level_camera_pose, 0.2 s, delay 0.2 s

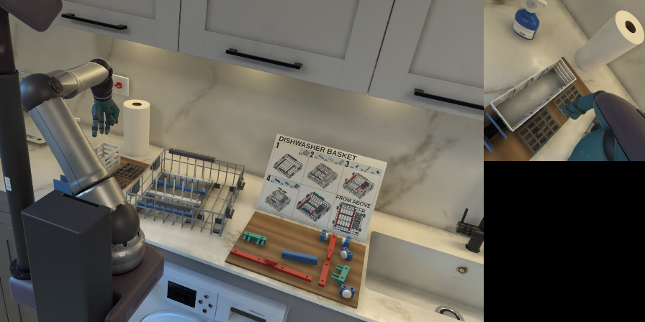R -414 646 1311, -2 94 -33, 1 33 94, 94, tips 15 -7 124, 23 102 126, 6 102 125, -10 40 66, -22 39 60. Base. Camera 900, 6 47 88, 99 -13 0
R396662578498594467501533594094t500500500i500500500m500500500r500500500l500500500 B500500500

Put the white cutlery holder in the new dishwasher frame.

R391672588508596474452527583094l501500500
